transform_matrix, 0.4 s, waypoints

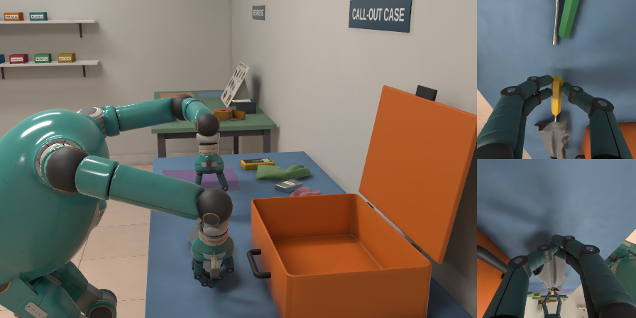R 435 -525 840, 0 44 -90, -100 -1 -1, 0, tips 0 -5 145, 12 1 146, -12 4 146. L 476 -63 854, 0 -16 -99, 99 -12 2, 13, tips 0 16 146, 12 -14 147, -12 -14 147. Base. Camera 346 -1591 1419, 13 95 -27, 99 -14 -1
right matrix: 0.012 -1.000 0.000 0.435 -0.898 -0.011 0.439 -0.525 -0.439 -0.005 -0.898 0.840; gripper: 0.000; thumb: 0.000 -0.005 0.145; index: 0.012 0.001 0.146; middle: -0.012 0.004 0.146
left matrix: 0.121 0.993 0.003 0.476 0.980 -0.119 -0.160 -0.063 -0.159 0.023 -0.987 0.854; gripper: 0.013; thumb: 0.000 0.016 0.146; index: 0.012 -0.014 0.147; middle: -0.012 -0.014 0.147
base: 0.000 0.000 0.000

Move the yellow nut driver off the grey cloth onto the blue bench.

right matrix: 0.001 -1.000 0.002 0.434 -0.908 -0.001 0.418 -0.529 -0.418 -0.002 -0.908 0.840; thumb: 0.000 0.018 0.130; index: 0.012 -0.019 0.135; middle: -0.012 -0.016 0.136
left matrix: 0.118 0.993 0.002 0.478 0.980 -0.116 -0.163 -0.053 -0.162 0.021 -0.987 0.854; gripper: 0.000; thumb: 0.000 -0.001 0.138; index: 0.012 0.001 0.141; middle: -0.012 -0.002 0.143
